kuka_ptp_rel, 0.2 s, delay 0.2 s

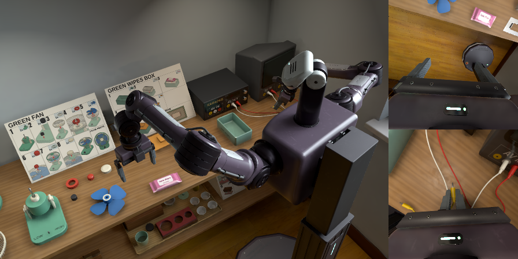R joints 77 84 -91 99 -54 0 74, 494 -418 73, 35 16 -92, 50 -86 4, 11. L joints 7 138 -6 104 -79 47 103, 361 468 354, 0 0 -100, 0 -100 0, 110. Torso joints 696. Base. Camera -414 776 1254, 60 -43 -67, -62 -78 -5

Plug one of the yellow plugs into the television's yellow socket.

R: PTP_REL {A1 1.71, A2 -3.61, A3 -3.96, A4 -5.52, A5 4.74, A6 -2.36, A7 8.74}
R: GRIP(0.0)
L: PTP_REL {A1 0.03, A2 -0.08, A3 0.09, A4 -0.03, A5 -0.18, A6 -0.04, A7 -0.08}
